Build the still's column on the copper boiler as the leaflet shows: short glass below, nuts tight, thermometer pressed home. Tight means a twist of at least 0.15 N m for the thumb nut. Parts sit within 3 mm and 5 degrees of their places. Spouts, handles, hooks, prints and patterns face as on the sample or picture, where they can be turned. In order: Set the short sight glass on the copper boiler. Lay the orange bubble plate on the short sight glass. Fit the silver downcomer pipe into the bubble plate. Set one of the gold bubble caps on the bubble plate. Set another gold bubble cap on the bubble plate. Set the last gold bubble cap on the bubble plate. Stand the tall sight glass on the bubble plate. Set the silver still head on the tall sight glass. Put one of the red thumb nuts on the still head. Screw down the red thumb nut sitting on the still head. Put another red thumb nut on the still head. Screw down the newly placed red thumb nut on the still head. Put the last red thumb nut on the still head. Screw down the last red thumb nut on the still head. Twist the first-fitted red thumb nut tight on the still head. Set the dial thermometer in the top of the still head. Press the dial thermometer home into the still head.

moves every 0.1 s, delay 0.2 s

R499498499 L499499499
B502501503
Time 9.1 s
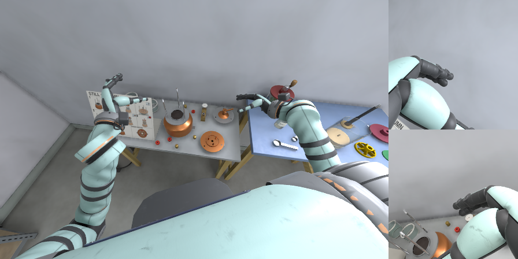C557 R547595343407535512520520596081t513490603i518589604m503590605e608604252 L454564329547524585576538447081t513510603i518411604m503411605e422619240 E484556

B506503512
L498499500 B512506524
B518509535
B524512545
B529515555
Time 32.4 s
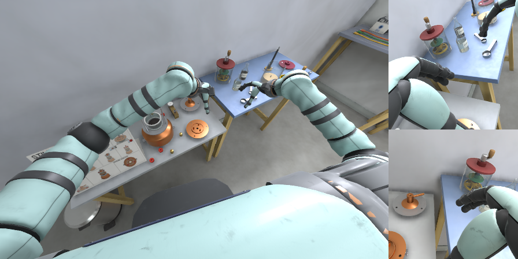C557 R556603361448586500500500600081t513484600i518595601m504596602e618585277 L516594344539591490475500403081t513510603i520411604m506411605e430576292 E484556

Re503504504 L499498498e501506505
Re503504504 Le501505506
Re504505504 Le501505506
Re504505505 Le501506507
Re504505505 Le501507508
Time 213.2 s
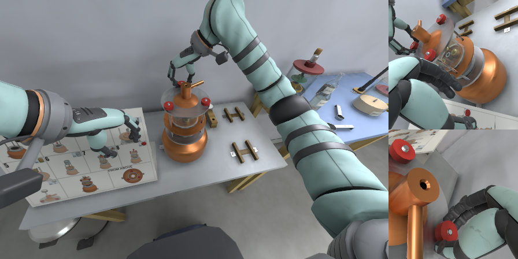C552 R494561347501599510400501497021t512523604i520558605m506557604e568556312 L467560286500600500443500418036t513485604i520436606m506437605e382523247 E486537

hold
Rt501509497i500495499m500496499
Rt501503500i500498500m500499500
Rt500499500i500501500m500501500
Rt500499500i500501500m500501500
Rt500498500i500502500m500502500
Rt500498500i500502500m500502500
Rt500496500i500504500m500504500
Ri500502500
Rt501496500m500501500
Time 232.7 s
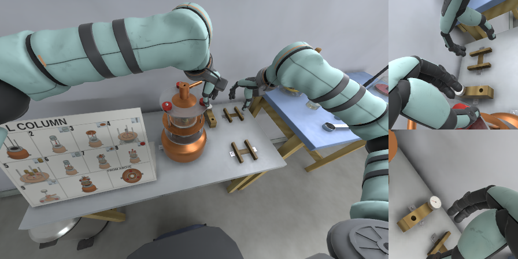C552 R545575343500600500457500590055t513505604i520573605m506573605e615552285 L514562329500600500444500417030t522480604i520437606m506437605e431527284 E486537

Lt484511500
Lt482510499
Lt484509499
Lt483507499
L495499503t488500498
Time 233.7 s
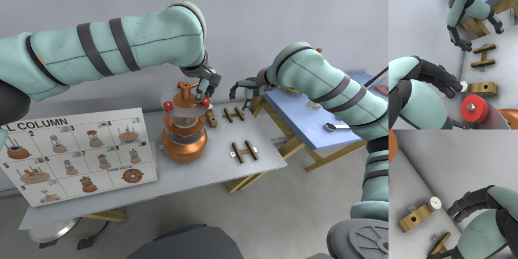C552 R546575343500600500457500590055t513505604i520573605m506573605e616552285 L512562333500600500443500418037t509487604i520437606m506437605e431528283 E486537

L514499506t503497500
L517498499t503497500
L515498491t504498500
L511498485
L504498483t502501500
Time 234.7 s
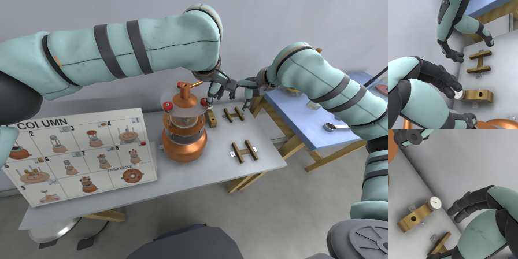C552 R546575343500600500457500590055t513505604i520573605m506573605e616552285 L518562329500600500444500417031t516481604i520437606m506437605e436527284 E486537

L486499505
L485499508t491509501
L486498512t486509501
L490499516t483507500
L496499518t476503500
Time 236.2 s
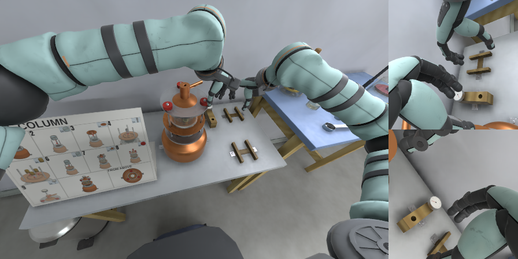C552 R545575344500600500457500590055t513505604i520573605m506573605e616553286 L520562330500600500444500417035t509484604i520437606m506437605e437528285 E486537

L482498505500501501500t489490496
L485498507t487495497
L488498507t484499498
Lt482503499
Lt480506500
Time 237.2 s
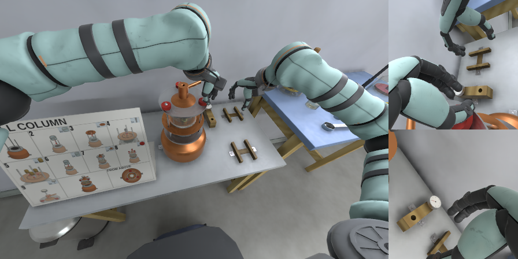C552 R545575344500600500457500590055t513505604i520573605m506573605e614553286 L513562330500600499443499418022t524471602i520437606m506437605e430528284 E486537

L484501523t458514497
L490501523502501501500t454510496
L496502518t452505496
L501502511t452497497
L504504502t454490497
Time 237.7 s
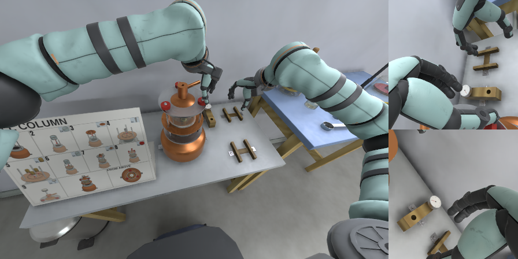C551 R544575344500600500457500590055t513505604i520573605m506573605e613553288 L513561337501600500445500416047t536497602i520437606m506437605e432530286 E486537

L503504495t458484497
L498504491t464481497
L491504490t471481496
L485503492t474482495
L480502496t476486495
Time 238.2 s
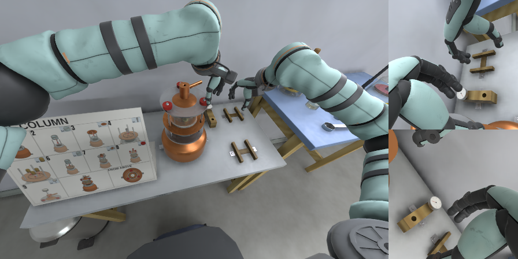C552 R545575344500600500457500590055t513505604i520573605m506573605e615553287 L518561333500600500445500416043t516493604i520437606m506437605e437528285 E486537

L479502501t476491495
L478501507
L481501510t474498496
L485501510t473497496
Lt473494496
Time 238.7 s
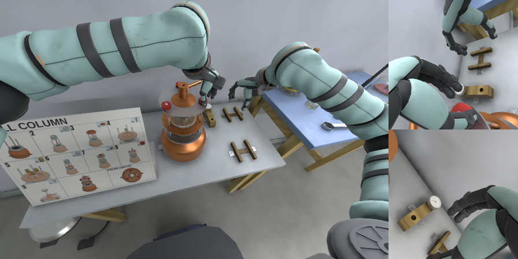C551 R545575344500600500457500590055t513505604i520573605m506573605e614553287 L513561330500600500444500417032t519482604i520437606m506437605e430528285 E486537

Lt489495498
Lt510503503
Lt513504503i500501500m500502500
L502499491500501500500t513503502
L503500486t509498501i500502500
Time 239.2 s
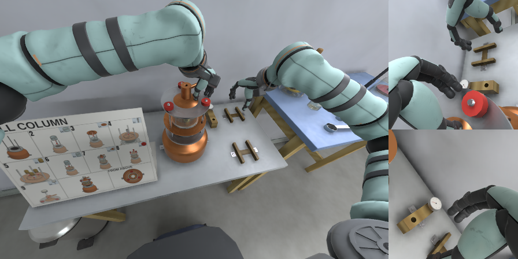C552 R546575343500600500457500590055t513505604i520573605m506573605e616552285 L512561331499600501443500417031t500481603i520437606m506437605e430528283 E486537

L503499488499497499500t506500501i500506500m500506500
L502498494500491499500i500506500m500510500
L501498497500492500500i500506500m500505500
L500499498500496500500t501498500i500505500m500501500
L499499498500499500500t501486497i499506498m499505497
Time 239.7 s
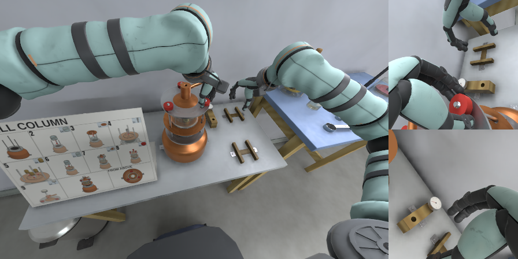C552 R546575343500600500457500590055t513505604i520573605m506573605e617552285 L513562327500600500450500414026t512482605i520443606m506444606e431526283 E486537

Lt502476493i498509497m499510496
Lt502477492i498509496m499511495
L499498499500506500500t502479493
L499498499500513500500t502478493i499511496m500513495
L499498499500517500500
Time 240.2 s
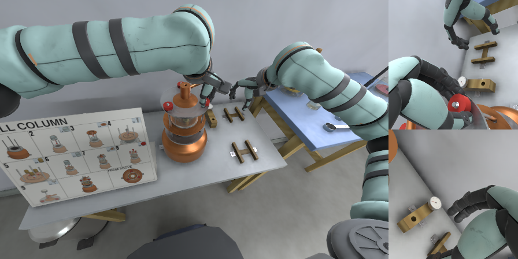C552 R546575343500600500457500590055t513505604i520573605m506573605e616552285 L513562327500600500450500413020t513478604i520447605m505444605e431525283 E486537

L499498499500519500500m500512496
L499498498500519500500t499477492
L499498498500518500500t498474490i498513496m499512495
L500498498500513499500t497471488i497514495m499513494
Lt496470487i497515494m500514493
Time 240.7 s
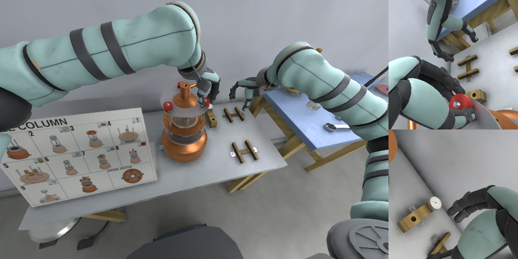C552 R546575343500600500457500590055t513505604i520573605m506573605e617552285 L513562327499600500425499434019t517478604i520447605m505446605e429532283 E486537

Lt495470487m500513494
Lt494471487
Lt493470487
hold
L499498499500502500500
L499498499500505500500
L499498499501508500500t496480493i499510497m501509496
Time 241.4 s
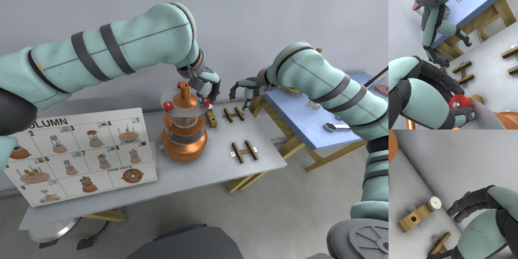C552 R546575343500600500457500590055t513505604i520573605m506573605e617552285 L513562327500600500420500440018t518477604i519447605m503447605e429534284 E486537

L499498499500509500500t498495499i500502499m500502499
L499498499500508500500t499501500i500499500m500499500
L500498498500507500500t498502500i500499500m500498500
L500498498500507500500t498502500i500499500m500497500
L499498498500506500500t497502500i500498500m500497500
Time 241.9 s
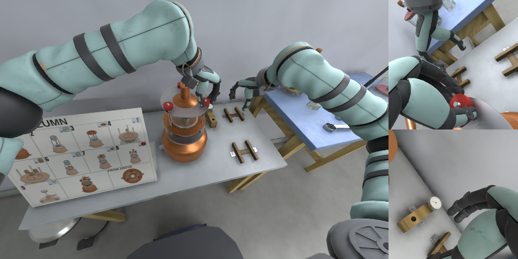C552 R546575343500600500457500590055t513505604i520573605m506573605e617552285 L513562327500600500413500451020t520478604i519445605m503446605e429536284 E486537

L499498499500504500500t496505500i500495500m500494500
L499499499500502500500t494505500m501495500
L499499499t493504500i501496500m502496500
Lt496501500
Lt499499500
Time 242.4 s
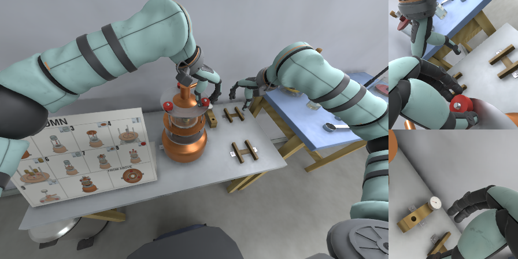C552 R546575343500600500457500590055t513505604i520573605m506573605e616552285 L513562327500600500409500459030t516483604i519441605m503440605e430537284 E486537

hold
hold
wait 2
L499499498500495500500
L499499498500488500500
L499498499501484500500
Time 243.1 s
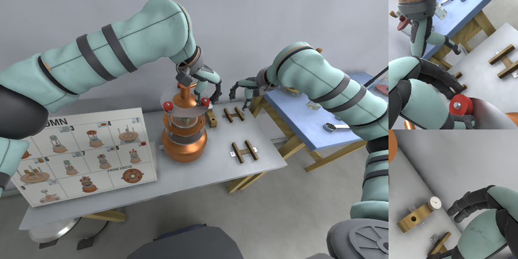C552 R546575343500600500457500590055t513505604i520573605m506573605e616552285 L513562327500600500409500458032t513483604i520439605m505438605e430537284 E486537

L499498499501483500500
L499498498500483500500
L499498498500483500500
L499498499500483500500
L500498499500483500500
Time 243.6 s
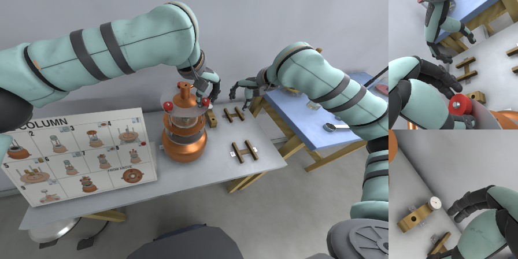C552 R546575343500600500457500590055t513505604i520573605m506573605e617552285 L513562327500600500426500432032t513483604i520439605m505438605e429532284 E486537

L500498499500483500500
L499499498501483500500
L499499498501483500500
L499498499500483500500
L499498499500483500500
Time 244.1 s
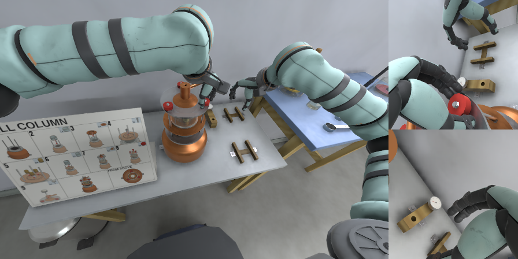C552 R546575343500600500457500590055t513505604i520573605m506573605e616552285 L513562327500600500452500412032t513483604i520439605m505438605e431525283 E486537

L499498498500483500500t500499500
L500498498500483500500t500493500i500506500m500506500
L500498499500483500500t500491500i500508500m500508500
L499498498500489500500t500489498i499505499m500504499
L499498498501496500500t502478492i499509497m500508496
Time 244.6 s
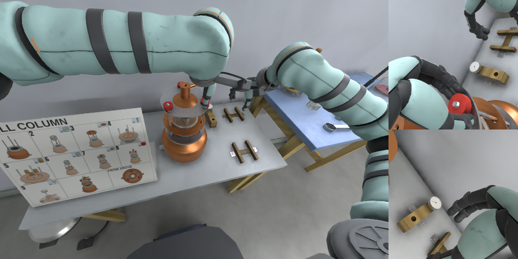C552 R546575343500600500457500590055t513505604i520573605m506573605e616552285 L513562327500600500484500401026t513480605i520442605m505441605e437518281 E486537

Lt504467485i498514495m499515493
R499498499 Lt505468485i498515495m499516493
Lt505467484i498516494m499518492
L499498500500505500500
L499498500500513500500m500518493
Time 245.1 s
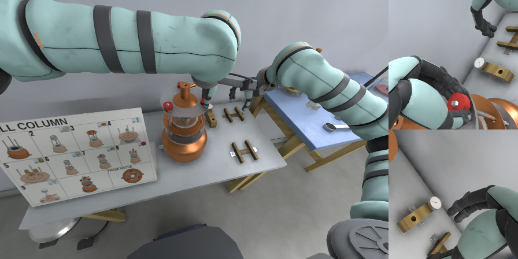C552 R546575343500600500457500590055t513505604i520573605m506573605e616552285 L513562327500600500491500400019t513476604i520445605m504443604e439516281 E486537

L498498500500518500500
L499498500500519500500
L499498499500519500500
L500498499500519499500t500467483i497514495m500515493
L500498499500513499500
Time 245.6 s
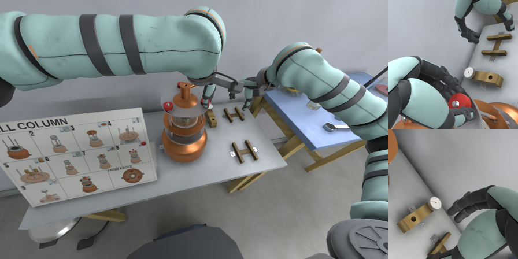C552 R546575343500600500457500590055t513505604i520573605m506573605e617552285 L513562327499600500464500407018t517476604i521446604m504445604e434521282 E486537

L500498499500506500500t496467484
hold
Lt494468484i497516494
hold
L500498499500506500500
L500498499500514500500t493468484
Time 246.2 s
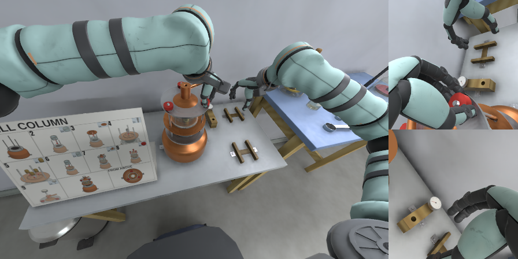C552 R546575343500600500457500590055t513505604i520573605m506573605e617552285 L513562327500600500450500413017t520475604i520446604m503446604e431525283 E486537

L500498499500518499500
L500498499500519499500t491468484
L500498498500520500500
L500498498500520500500t488468484m502512494
L501498498500514500500
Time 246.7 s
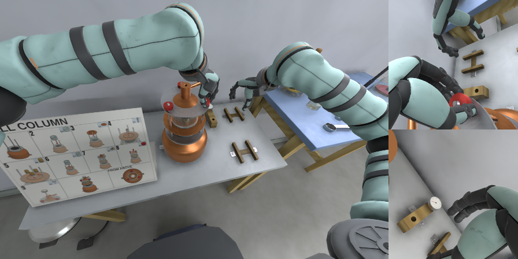C552 R546575343500600500457500590055t513505604i520573605m506573605e617552285 L513562327500600500432500427016t522475604i519446604m503447604e429530283 E486537

Lt484468483
L501498497500503500500
hold
hold
L501498498500505499500
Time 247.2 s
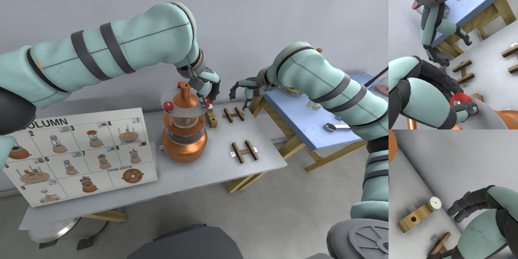C552 R546575343500600500457500590055t513505604i520573605m506573605e617552285 L513562327499600500420499441015t523474603i518445605m504447604e429534284 E486537

L501498498500508499500t488470486i499515495m501511495
L501498498500509500500t495486496i500507498m501505498
L500498498501509500500t500501500i500499500m500501500
L500498498500509500500i500498500m499499500
L500498497500508500500t498502500i500498500m499498500
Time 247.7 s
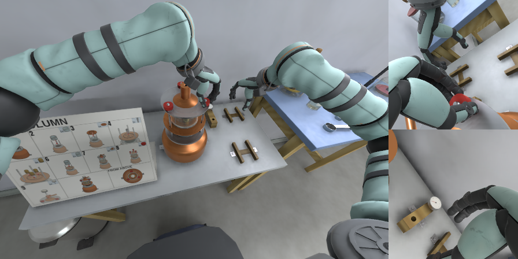C552 R546575343500600500457500590055t513505604i520573605m506573605e617552285 L513562327500600500415500447015t524474603i518446604m504447604e429535284 E486537

L499498497500507500500t497502500i500497500m500497500
L499498498500506500500t498504500i500496500m500496500
L499498499t493508501i501495501m501493501
Lt490508501i501497501
Lt491504501m502497501
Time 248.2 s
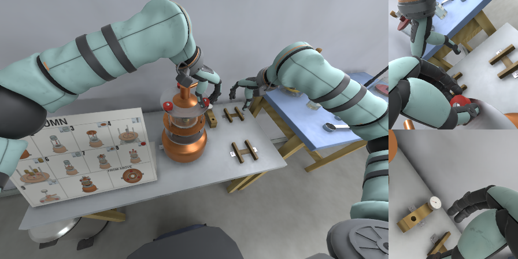C552 R546575343500600500457500590055t513505604i520573605m506573605e616552285 L513562327500600500409500459022t524477603i518442605m503444604e430537285 E486537

hold
Lt497499500i501500500
hold
L499496499
L499488499
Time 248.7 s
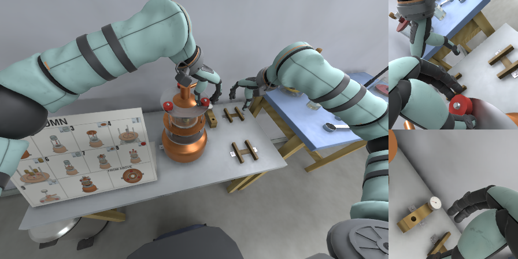C552 R546575343500600500457500590055t513505604i520573605m506573605e616552285 L513562327500600500408500460032t513483605i520439606m505439605e430537284 E486537

R498499501 L497481497500498499500
R495501509 L492477495498492496500
R489505520 L486476492497485493500
R482510533 L481478489497480492500
R478516543 L478481488496478491500
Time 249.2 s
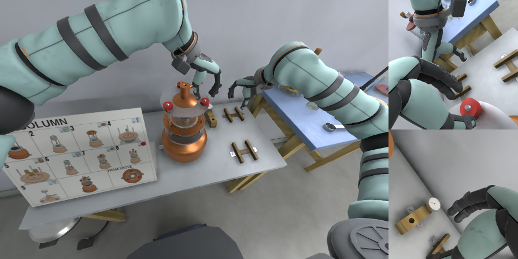C552 R544576347500600500457500590055t513505604i520573605m506573605e615553287 L511554326504600498412503452032t513483604i520439606m505439605e428533284 E486537

R476522549 L478484488495478490500
R475526550 L478486487495478490500
R477527545 L477488487495477490500
R481525537 L477490486496477490500
R487520525 L477493486496478491500
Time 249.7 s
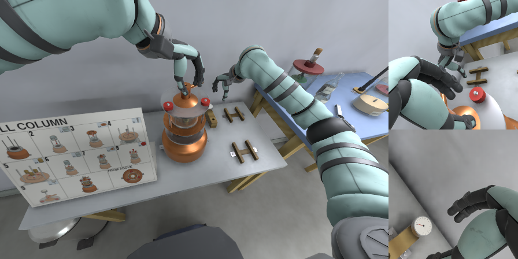C552 R533588372500600499457501590055t513505604i520573605m506573605e596564300 L500545319523597496441511420031t513483604i520439606m505439605e412527276 E486537

R492514513 L476495486495478491500
R497506504501501500500 L476497486495477490500
L476499486495477490500
R500499499 L476501486495477490500
L475503486495478491500
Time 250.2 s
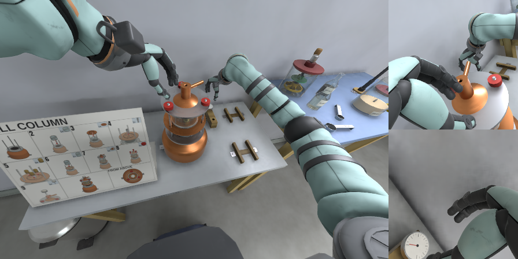C552 R528596382500600499457501590055t513505604i520573605m506573605e584568305 L488543313542591503484511402031t513483604i520439606m505439605e398521265 E486537

R500498499 L475503486495478491500
L477502487496480492500
L482501489497484494500
L488500493498490496500
L495499496499495498500
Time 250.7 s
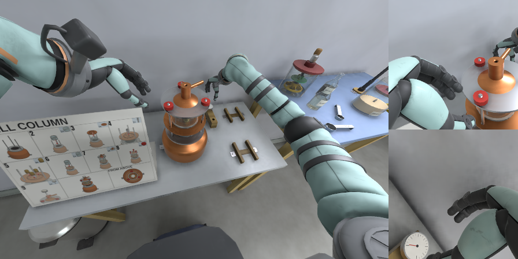C552 R528596382500600500457500591055t513505604i520573605m506573605e584568305 L475544306553583516525502403031t513483604i520439606m505439605e388518253 E486537

L499499498
hold
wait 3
L501498499
hold
hold
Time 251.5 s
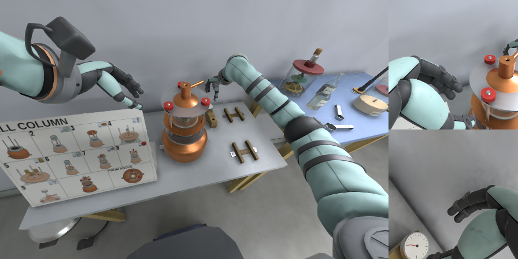C552 R528596382500600500457500591055t513505604i520573605m506573605e584568305 L473545305554582518532500405031t513483604i520439606m505439605e386517250 E486537

R500506499
R500514499
R501522499
R501526498
R500526498
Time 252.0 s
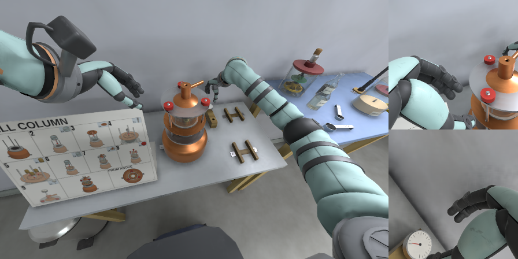C552 R528600382500600500458500591055t513505604i520573605m506573605e584570305 L473545305554582518532500405031t513483604i520439606m505439605e386516251 E486537

R500523499
R500517499
R500511498
R500505498
hold
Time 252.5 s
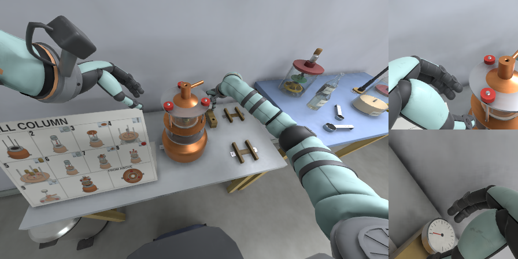C552 R528613382500600500458500591055t513505604i520573605m506573605e583576303 L473544305554582518532500405031t513483604i520439606m505439605e386516251 E486537

hold
Rt500504500i500497500m500497500
Rt500509500i500491500m500491500
Rt500513500i500488500m500488500
Rt500504500i500495500m500494500
Rt500505500i500498500m500498499
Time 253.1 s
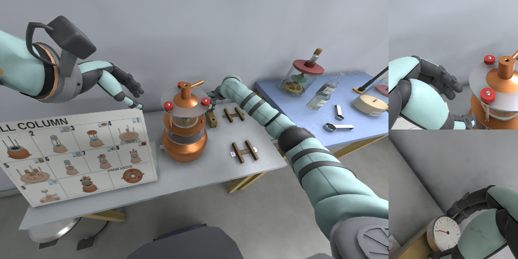C552 R528615382500600500457500591045t513511604i520568605m506568606e583577302 L473545305554582518532500405031t513483604i520439606m505439605e386516251 E486537

Rt501511498i499497499m500497498
Rt501517497i499493499m499494498
hold
Rt501516497i499491499m500492498
hold
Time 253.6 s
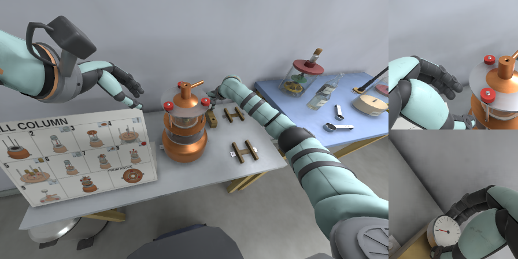C552 R528615382500600500457500591037t513515604i520565605m505564605e583577302 L473545305554582518532500405031t513483604i520439606m505439605e386516251 E486537

hold
R500489499
R500479499
R500471499
R499466498
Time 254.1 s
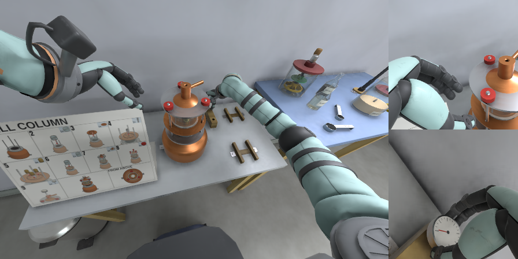C552 R528612382500600500458500591036t512515604i520564605m506564605e583576302 L473545305554582518532500405031t513483604i520439606m505439605e386516250 E486537

R495459494
R492454488
R487448482
R483444478
R481443475
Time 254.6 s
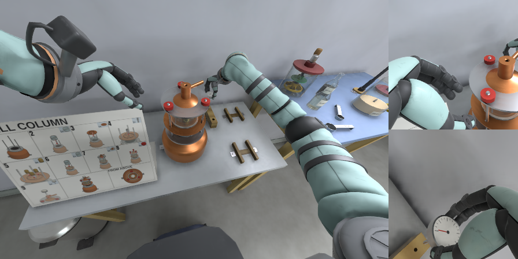C552 R525591379500600500458500591036t512515604i520564605m506564605e584568305 L473545305554582518531500405031t513483604i520439606m505439605e386516250 E486537

R480444474
R479444472
R479445470
R479446468
R478449465
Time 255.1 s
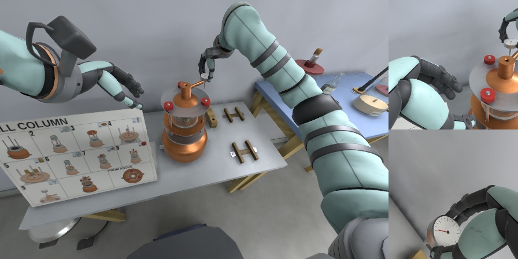C552 R515561365500600500458500591036t512515604i520564605m506564605e582552309 L473545305554582518531500405031t513483604i520439606m505439605e386516251 E486537

R478453460
R478459457
R479471455
R482483457e492481498
R488493467499499501500 L501499499
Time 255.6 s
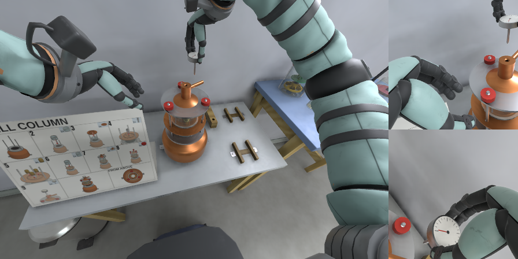C552 R503537344500600500458500591036t512515604i520564605m506564605e576532310 L473545305554582518531500405031t513483604i520439606m505439605e387516251 E486537

R493501479
R498502489
R500500496
hold
hold
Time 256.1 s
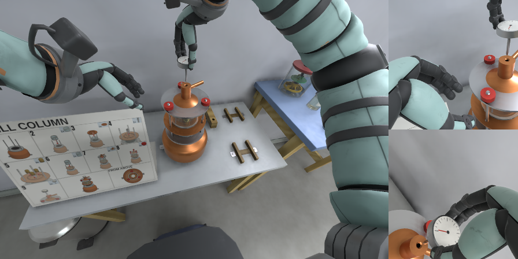C552 R498535332500600500457500590036t512515604i520564605m506564605e574526309 L473545306554582518532500405031t513483604i520439606m505439605e387517251 E486537

R501502499500501501500
R501507498501503502500
R501509498
R501509499
R501508499
R500507499
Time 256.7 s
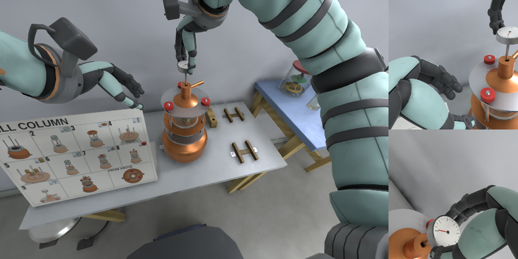C552 R498539332498600500459499591036t512515604i520564605m506564605e576527309 L473545305554582518532500405031t513483604i520439606m505439605e387517251 E486537

R500504499
hold
hold
hold
Rt501514497i499493499m500494499
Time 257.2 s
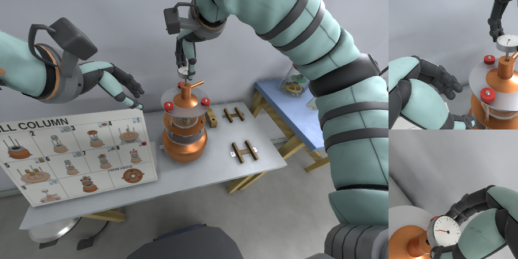C552 R498542332498600500459499591036t512515604i520564605m506564605e576529310 L473545306554582518532500405031t513483604i520439606m505439605e387517251 E486537

Rt500506499i500497500m500498500
Rt500499500i500501500m500501500
Rt500499500i500501500
Rt500498500i500502500m500502500
Rt500498500i500502500m500502500
Rt500495500i500504500m500505500
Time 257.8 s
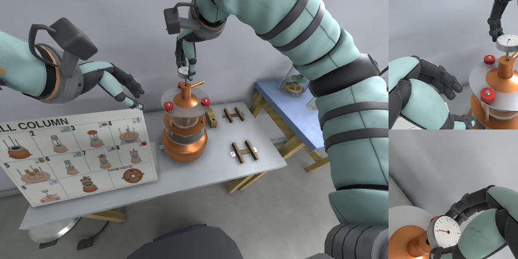C552 R498542332498600500459499591040t512513604i520566605m506565605e576529310 L473545306554582518532500405031t513483604i520439606m505439605e387517251 E486537

Rm500504500
hold
Rt501499500
hold
hold
